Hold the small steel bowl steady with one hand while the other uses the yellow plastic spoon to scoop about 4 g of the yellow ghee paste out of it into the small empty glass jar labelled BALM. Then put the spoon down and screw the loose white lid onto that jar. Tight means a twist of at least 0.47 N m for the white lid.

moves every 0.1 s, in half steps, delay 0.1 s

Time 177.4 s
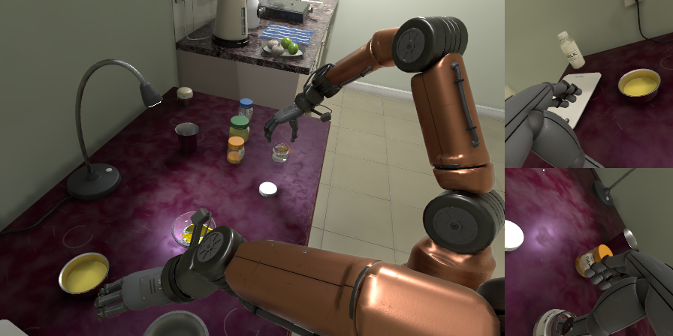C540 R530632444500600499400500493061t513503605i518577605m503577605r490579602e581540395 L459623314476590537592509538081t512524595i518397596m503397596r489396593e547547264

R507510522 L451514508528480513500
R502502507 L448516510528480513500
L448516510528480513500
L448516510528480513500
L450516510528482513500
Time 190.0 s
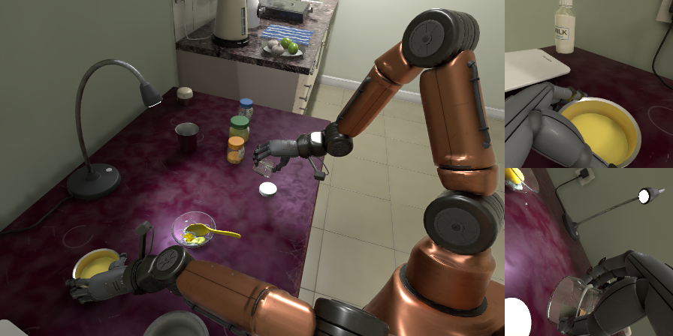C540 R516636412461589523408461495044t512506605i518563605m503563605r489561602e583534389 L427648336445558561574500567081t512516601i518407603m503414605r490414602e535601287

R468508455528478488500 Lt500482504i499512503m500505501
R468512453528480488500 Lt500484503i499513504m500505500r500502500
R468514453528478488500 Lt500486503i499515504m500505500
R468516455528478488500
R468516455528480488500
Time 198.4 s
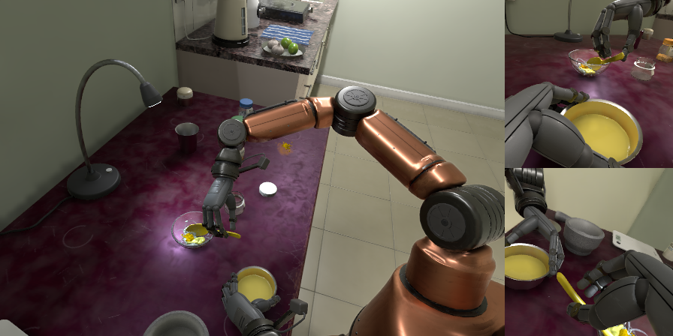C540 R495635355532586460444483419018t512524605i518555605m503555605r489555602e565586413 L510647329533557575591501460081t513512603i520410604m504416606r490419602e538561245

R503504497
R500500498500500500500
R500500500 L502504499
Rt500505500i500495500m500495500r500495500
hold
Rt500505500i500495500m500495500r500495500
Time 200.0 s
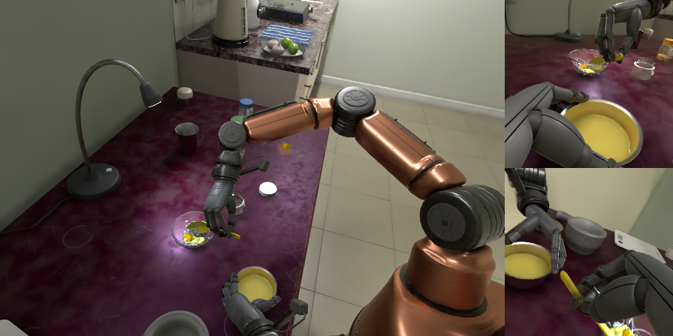C540 R496636355533586460444483419001t513532604i518546606m503545605r489544603e565586413 L510647329533557575591501459081t513512602i520410604m504416606r490419602e538561245

Rr501496498
hold
Rr500498499
R500498500502500500500t501520492i500488495m500495498r500497499
R500496498506500500500t503528486i499483492m500492496r501496498 Lt500489503i496514504m501503500
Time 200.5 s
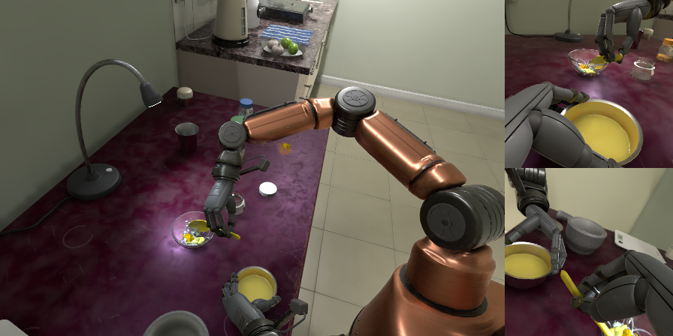C540 R496636355533586460444483419001t513532604i517546606m504545605r490543603e565586413 L510647329533557575591501459081t513512602i520410604m504416606r490419602e538561245

R501492494513500499500t503529485i499482491r501495498
R501486488521500497500m500491496
R500482484530500497500t502529484i497482491
R500480482535500499500m501492496
R502478482536500497500
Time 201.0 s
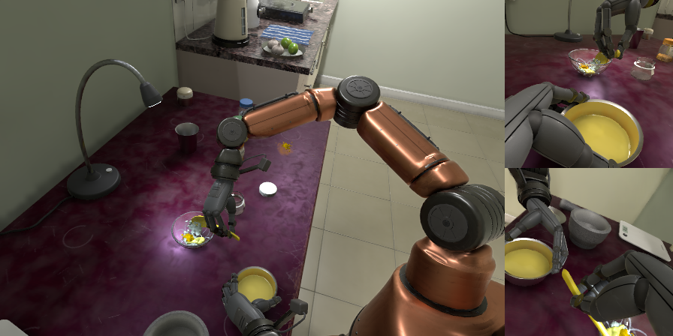C540 R496634353534590474444497417000t514533604i518546605m503544605r490542602e563577409 L510647329533557575591501459081t513514602i519411604m505417606r490419602e538561245

R502476482534500496500e486440464
R500474484532500498500e488448464
R501468488523502499500 Lt501487503i496513503m500502500
R505462489511502499500
R512462486497506495500
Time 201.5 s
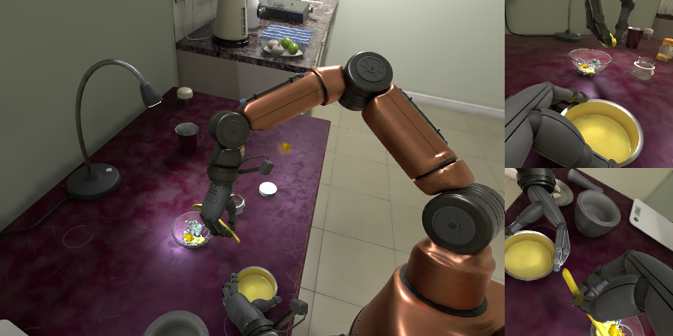C540 R496627350536593501444523421000t514533604i517546606m504544605r490542602e560561400 L510647329533557575591501459081t513513602i519410604m505417606r490419602e538561245

R516468483485510492500
R522478479476514490500t500528485i499480491
R527484474470518488500
R530488472470518488500
R530488472470518488500
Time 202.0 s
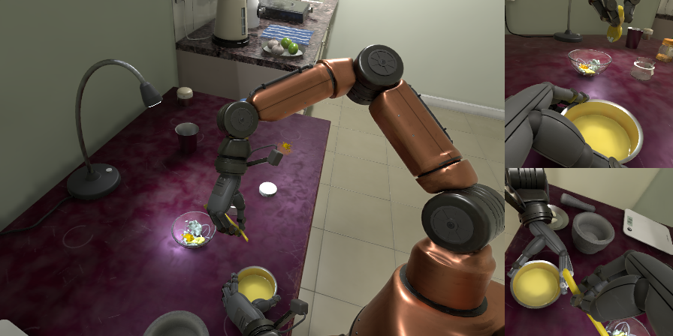C540 R502620344542589484437516424000t514533604i517547606m505544605r490541602e564558402 L510647329533557575591501459081t515511603i519410604m504416606r490419602e538561245

R530488472470520488500 Lt498489502m501504500
R530488470470520486500
R530488470470518486500
R530488470470518488500
R532490473470518488500e532534531
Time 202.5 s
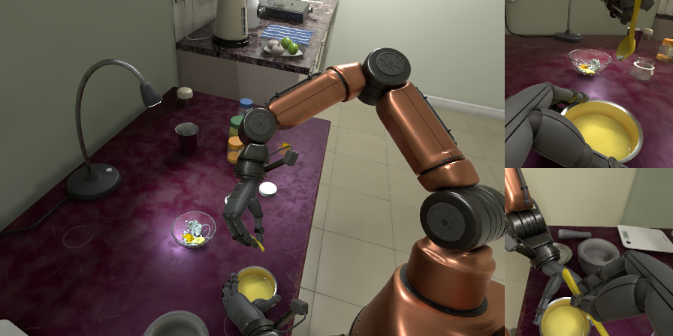C540 R510616335546575453425505434000t514533604i517547606m505544605r490541602e572562408 L510647329533557575591501459081t515511603i519410604m504416606r490419602e538561245

R532490473470518488500
R530490470470520488500 L500504500t497490502i497514504
R530490470470520488500
R530490472470518488500
R527492474474516489500t499528485i499480489
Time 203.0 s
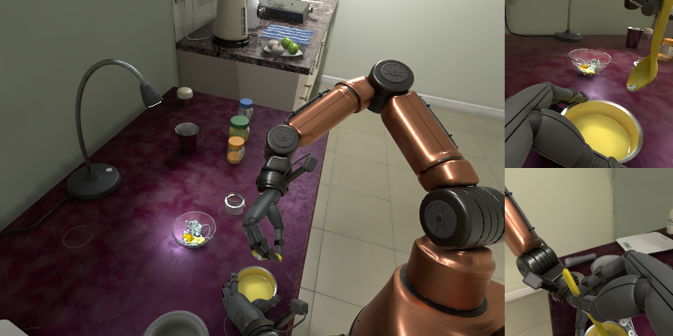C540 R518612326542553426414497448000t514533604i517547606m505544605r490541602e581571416 L510647329533557575591501459081t514511603i519410604m504416606r490419602e538561245

R521494481482510491500
R513496489487506495500
R505498495
R502498499498502500500
hold
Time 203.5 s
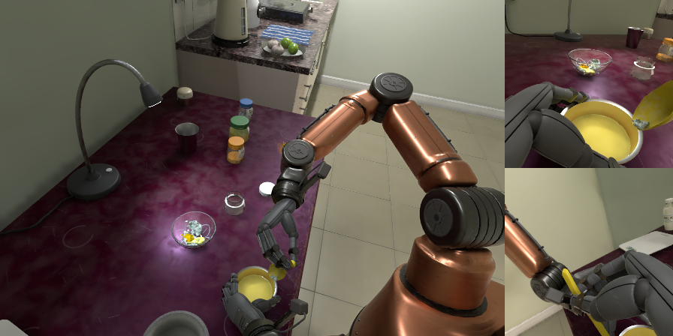C540 R523610321538537415410495457000t514533604i518546605m505544605r490542602e586579419 L510647329533557575591501459081t514511603i519410604m504416606r490419602e538561245

Rt498528485i498481491
hold
hold
R498502500
hold
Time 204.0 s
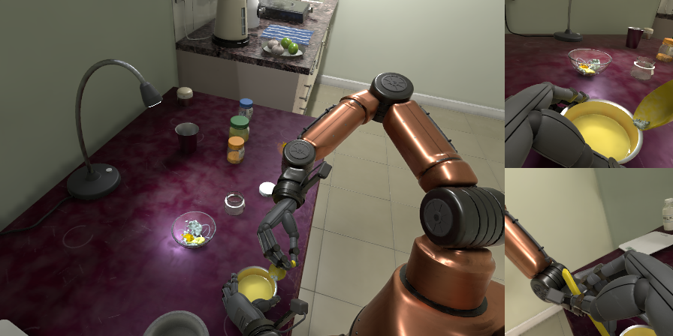C540 R523610321538537415409495458000t514533604i518547606m505544605r490542602e586578419 L510647329533557575591501459081t513511603i519410604m504416606r490419602e538561245

R500500498
hold
R500500500
hold
R500504502497500503500
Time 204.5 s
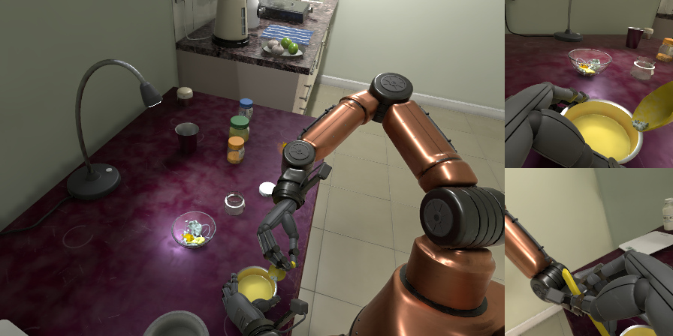C540 R523610321538537415410495458000t514533604i518547606m505544605r490542602e586579419 L510647329533557575591501459081t513511603i519410604m504416606r490419602e538561245

R499512504494500507500
R499522506491500512500
R498532508489500520500
R498538508489500518500
R500540506493500511500
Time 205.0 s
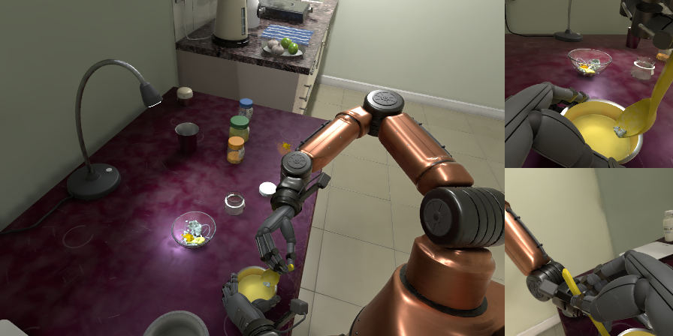C540 R523616322533535412411481459000t514533604i518547606m505544605r490542602e587590421 L510647329533557575591501459081t513511603i519410604m504416606r490419602e538561245

R501536502
R500528500
R500520500
R500512500
hold
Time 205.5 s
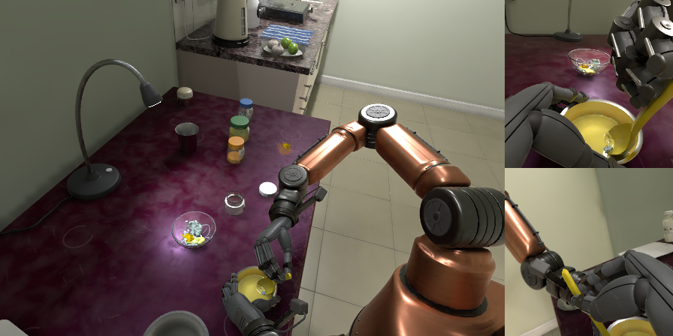C540 R523623323532534412411478459000t514533604i518546606m505544605r490542602e588600422 L510647329533557575591501459081t513511603i519410604m504416606r490419602e538561245

hold
R498502501
hold
hold
hold
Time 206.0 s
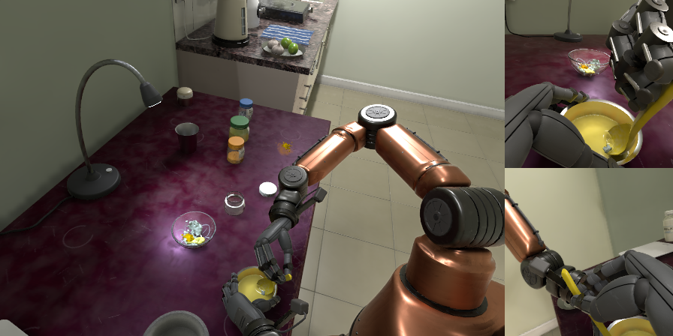C540 R523624323532534412412478459000t514533604i518547606m505544605r490542602e587601422 L510647329533557575591501459081t512511603i519410604m504416606r490419602e538561245

Rt498527486i498480490m499493496r501495497
hold
hold
hold
Rm501494497r500496498
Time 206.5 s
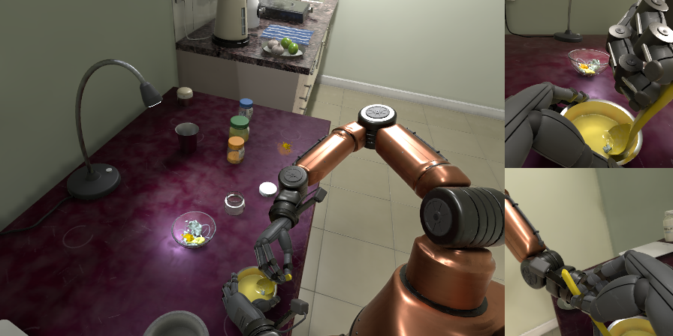C540 R523623323532534412412478459000t514533604i518546606m503544605r490542602e587601422 L510647329533557575591501459081t512511603i519410604m504416606r490419602e538561245

hold
Lt501490502
hold
hold
hold
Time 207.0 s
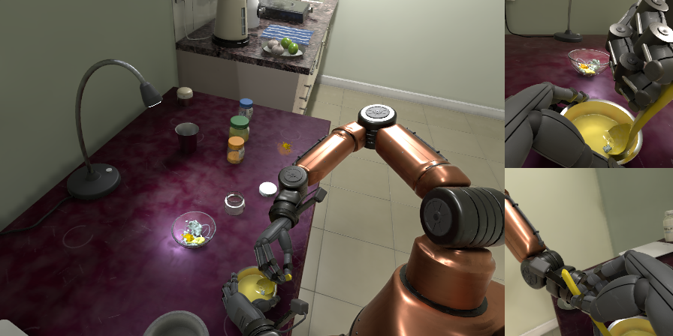C540 R523623323532534412412478459000t513533604i518546606m503544605r489542602e587601422 L510647329533557575591501459081t513510603i519409604m504415606r490419602e538561245

hold
Rt497527486
hold
hold
hold
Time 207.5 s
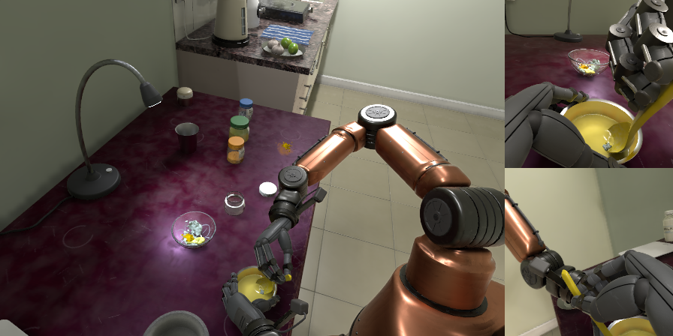C540 R523624323532534412412478459000t513533604i518546606m503544605r489542602e587601422 L510647329533557575591501459081t514510603i519409604m504415606r490419602e538561245

hold
hold
hold
hold
hold
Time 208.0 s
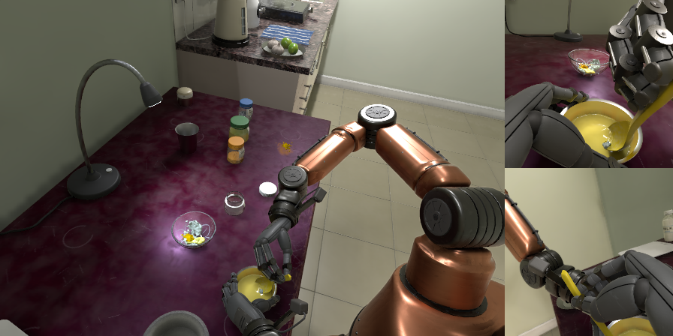C540 R523624323532534412411478459000t512533604i518546606m503544605r489542602e587601422 L510647329533557575591501459081t514510603i519409604m504415606r490419602e538561245

hold
hold
hold
hold
hold
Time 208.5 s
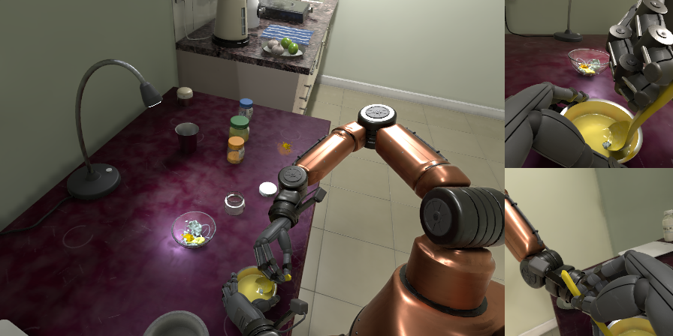C540 R523624323532534412411478459000t512533604i518546606m503544605r489542602e587601422 L510647329533557575591501459081t514510603i519409604m504415606r490419602e538561245

hold
hold
hold
hold
hold
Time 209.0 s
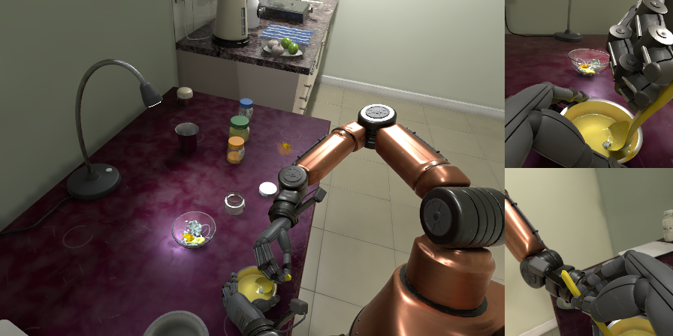C540 R523624323532534412411478459000t512533604i518546606m503544605r489542602e587601422 L510647329533557575591501459081t514510603i519409604m504415606r490419602e538561245

hold
Lt498491502i498515504m500505501
hold
hold
hold
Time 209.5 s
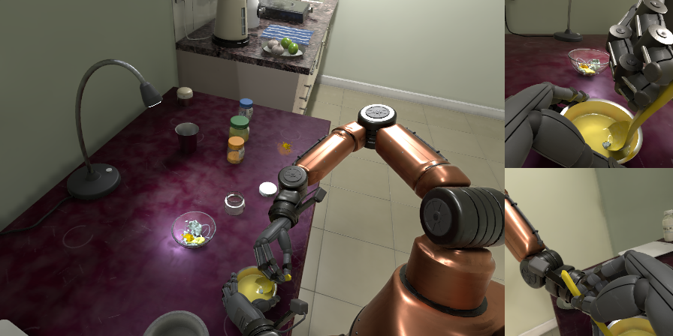C540 R523624323532534412411478459000t512533604i518546606m503544605r489542602e587601422 L510647329533557575591501459081t513511603i520409604m504415606r490419602e538561245

hold
hold
hold
hold
hold
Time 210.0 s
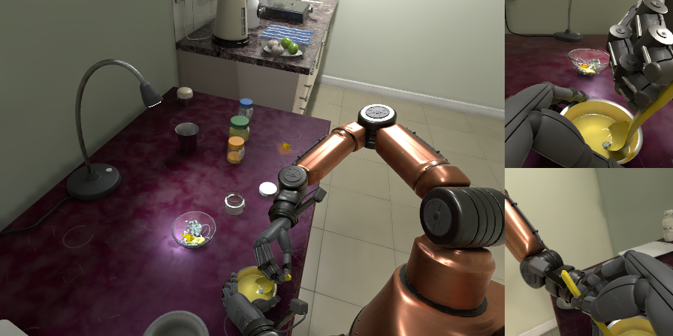C540 R523624323532534412411478459000t512533604i518546606m503544605r489542602e587601422 L510647329533557575591501459081t513511603i520410604m504416606r490419602e538561245

hold
hold
hold
hold
Lt500490502i497515504m500505500
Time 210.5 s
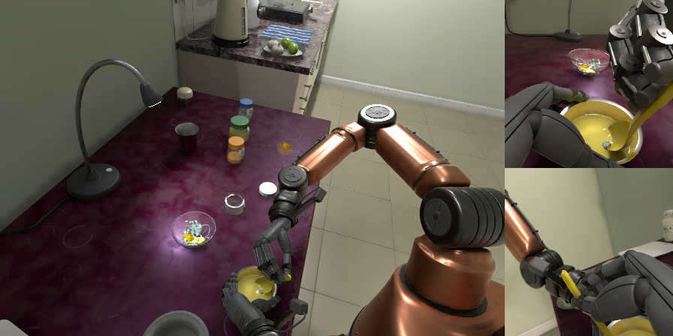C540 R523624323532534412411478459000t512533604i518546606m503544605r489542602e587601422 L510647329533557575591501459081t513511603i520410604m504416606r490419602e538561245

hold
hold
hold
hold
hold
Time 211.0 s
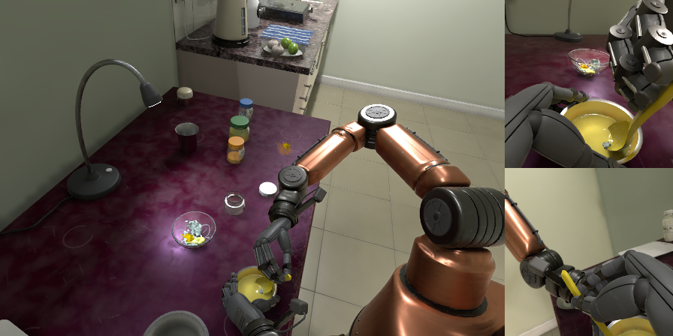C540 R523624323532534412411478459000t512533604i518546606m503544605r489542602e587601422 L510647329533557575591501459081t513510603i520409604m504416606r490419602e538561245

hold
hold
hold
hold
hold
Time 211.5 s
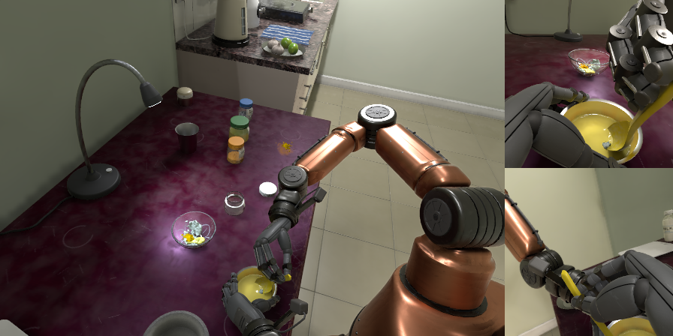C540 R523624323532534412411478459000t512533604i518546606m503544605r489542602e587601422 L510647329533557575591501459081t513510603i520409604m504416606r490419602e538561245

hold
hold
hold
Ri498479490m501494498
hold
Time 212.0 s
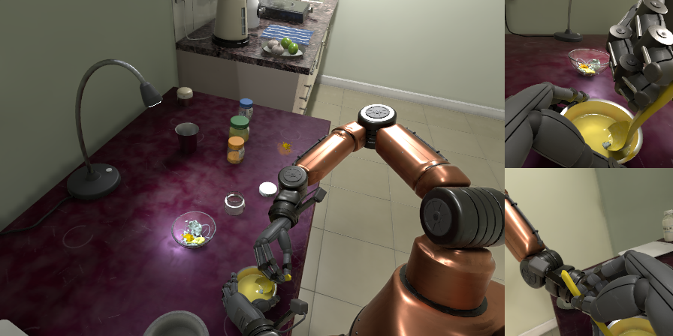C540 R523624323532534412411478459000t512533604i518546606m503544605r489542602e587601422 L510647329533557575591501459081t513510603i520409604m504416606r490419602e538561245

hold
hold
hold
hold
hold
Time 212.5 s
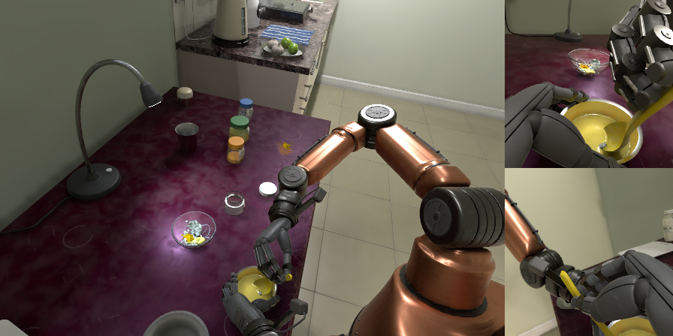C540 R523624323532534412411478459000t512532604i518545606m504544606r489543602e587601422 L510647329533557575591501459081t514510603i520409604m504416606r490419602e538561245

hold
hold
R500498500498500501500
R502496500496502501500
R503494503493500502500
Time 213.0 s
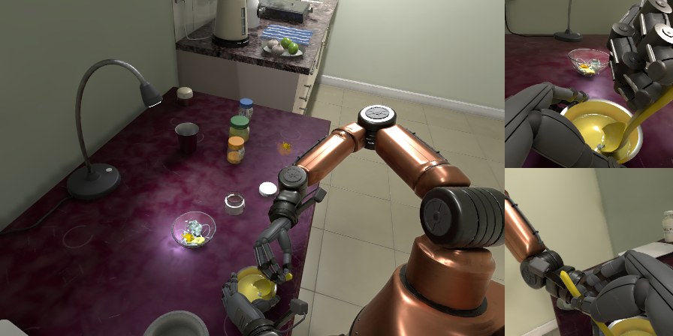C540 R523623323532533411411477460000t512532604i518545606m504544606r489543602e588602422 L510647329533557575591501459081t514510603i520409604m504416606r490419602e538561245

R507496506492498506500
R510504509490496514500
R516508510489492520500
R520510511490488524500
R520512511489488526500
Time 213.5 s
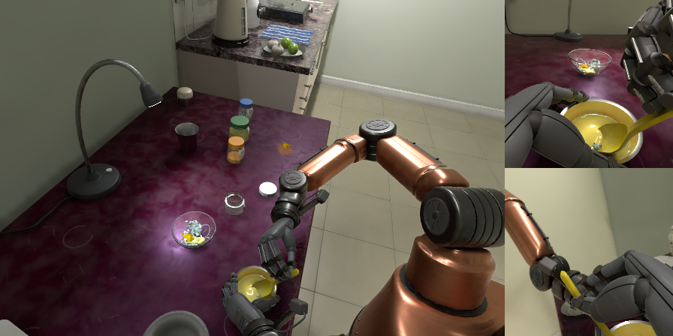C540 R526624325532529410417463459000t512532604i518545606m504544606r489543602e592611421 L510647329533557575591501459081t514510603i520409604m504416606r490419602e538561245

R516514512489488526500
R512516511489486526500
R508520510491486529500
R506520508490486531500
R504516507493486529500
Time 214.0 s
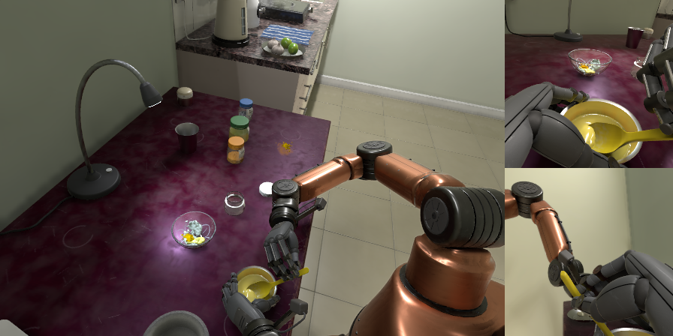C540 R529628328535529411435438455000t512532604i518545606m504544606r489543602e594626418 L510647329533557575591501459081t514510603i520409604m504416606r490419602e538561245

R502512507495486528500
R504500509492488523500
R509486513489492518500
R513476516489494512500
R513474516489496503500 Li496515504m501505500
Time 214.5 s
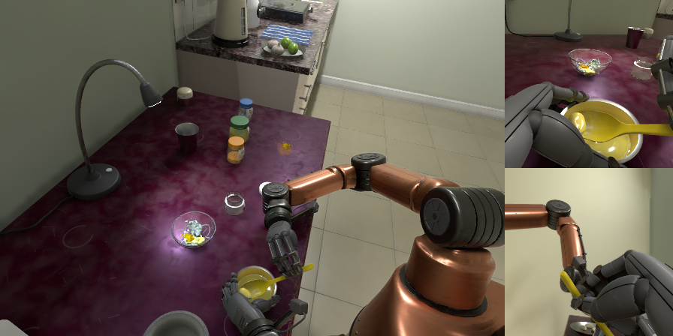C540 R531628331537529412455422455000t512532604i518545606m504544606r489543602e591633414 L510647329533557575591501459081t514510603i520409604m504416606r490419602e538561245

R513474516487496501500
R513474516487498501500
R511480513489498501500
R508484510492498500500
R505490505
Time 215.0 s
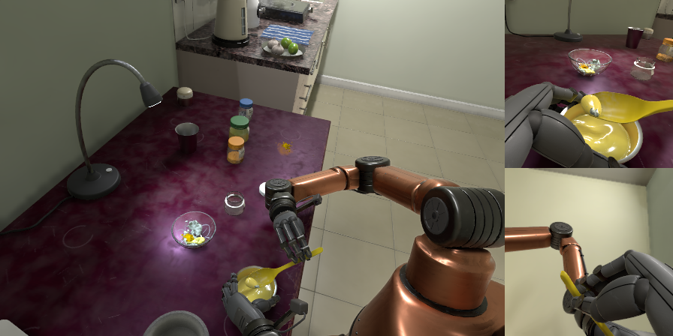C540 R534622335539521410458417463000t512532604i518545606m504544606r489543602e595635414 L510647329533557575591501459081t514510603i519409604m504415606r490419602e538561245

hold
hold
hold
hold
hold
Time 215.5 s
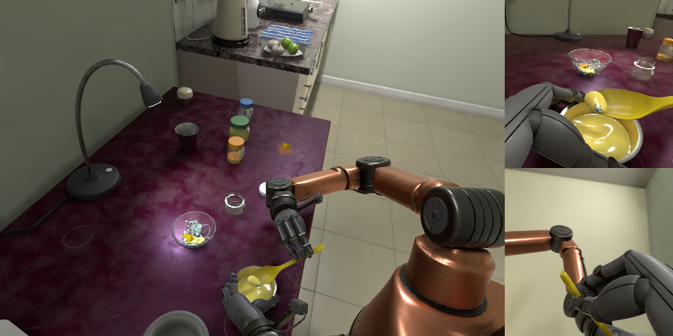C540 R535621335540520410458417463000t512532604i518545606m504544606r489543602e595635414 L510647329533557575591501459081t514510603i519409604m504415606r490419602e538561245

Rt500528486m500493497r502494497
hold
hold
Rr501495498
Lt498490502i497515504
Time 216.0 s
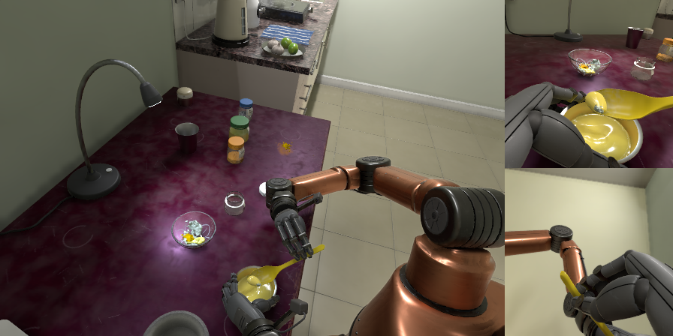C540 R535621335540520410458417463000t512532605i518545606m504544606r490543602e595635414 L510647329533557575591501459081t514510603i519409604m504415606r490419602e538561245

hold
hold
hold
hold
hold
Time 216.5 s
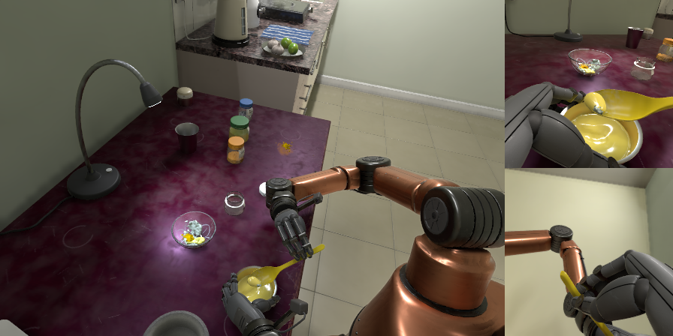C540 R535621335540520410458417463000t512532605i518545606m504544606r490543602e595635414 L510647329533557575591501459081t513510603i519409604m504415606r490419602e538561245

hold
hold
hold
hold
hold
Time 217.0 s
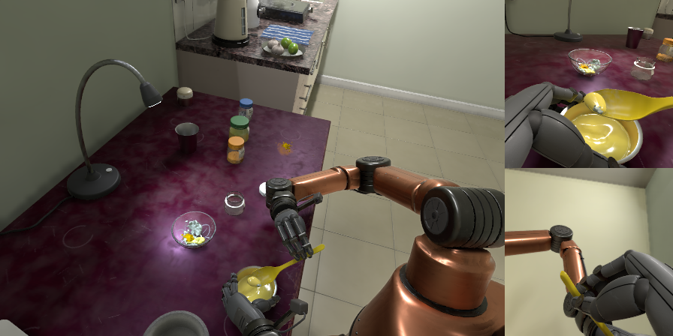C540 R535621335540520410458417463000t512532605i518545606m504544606r490543602e595635414 L510647329533557575591501459081t513510603i519409604m504415606r490419602e538561245

hold
R497496495506504493500
R492492492512506486500
R488490489516508479500
R487488486517510473500
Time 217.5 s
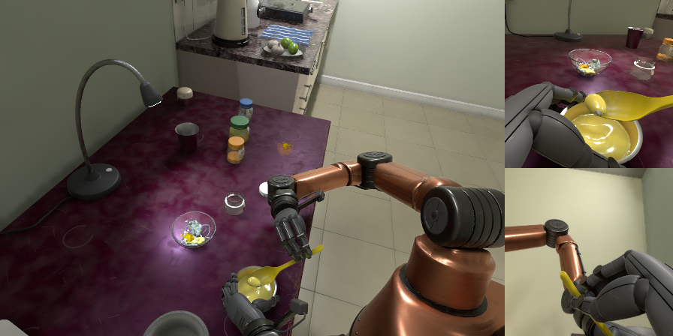C540 R533620334538522410451423460000t512532605i518545606m504544606r490543602e595632415 L510647329533557575591501459081t513510603i519409604m504415606r490419602e538561245

R487486486519510472500
R485484486519510472500e499442520
R485484484519510472500e494440517
R485486484519510472500
R485488486519510472500
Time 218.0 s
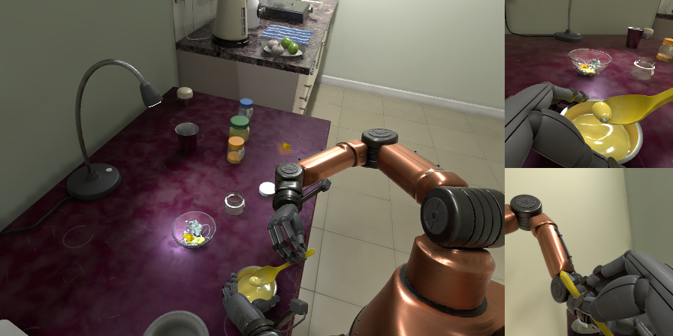C540 R530617330537529412429447453000t512532605i518545606m504544606r490543602e595617421 L510647329533557575591501459081t513510603i519409604m504415606r490419602e538561245

R483490485517512471500
R479496484516514471500
R477504484513512472500
R481512487510510476500
R485520492508508484500t501528486i498481490m500493496
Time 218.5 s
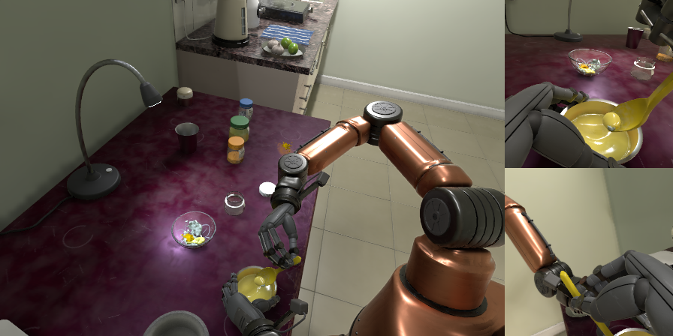C540 R524616326537532413414476455000t512532605i518545606m504544606r490543602e590598422 L510647329533557575591501459081t513510603i519409604m504415606r490419602e538561245

R493526496504506491500
R498528500502502499500
R505524503499496506500i499480489m501495497
R511516507495494513500
R514514510491492520500
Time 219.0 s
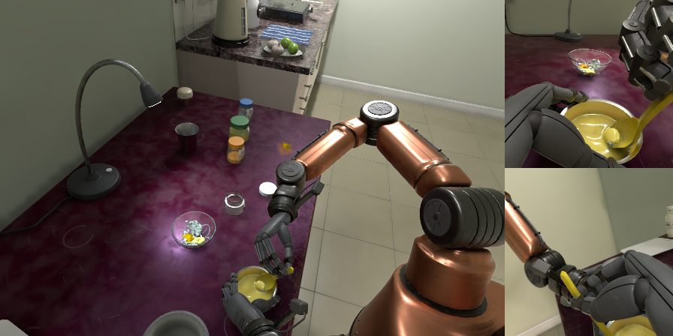C540 R524623325536533413413480456000t512532605i517545605m503544605r490542602e588598422 L510647329533557575591501459081t513510603i519409604m504416606r490419602e538561245

R517512513489488526500
R517514513489486526500
R514516512489486526500
R510518511489486528500
R508520510490486531500
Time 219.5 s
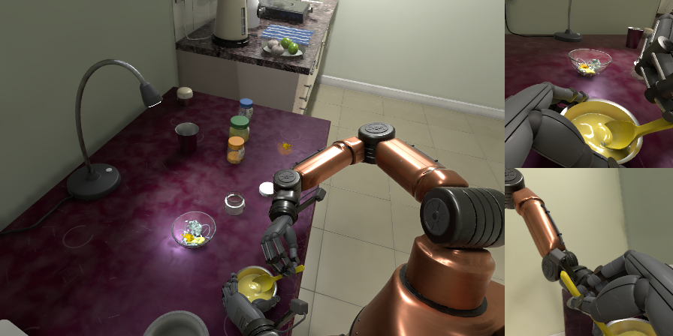C540 R528627329538532413426455451000t513532605i517545605m503544605r490542602e592613421 L510647329533557575591501459081t513510603i519409604m504415606r490419602e538561245

R506520508492486531500
R505516505493486529500
R506502510492488525500
R509488513489490520500
R511478515488492514500
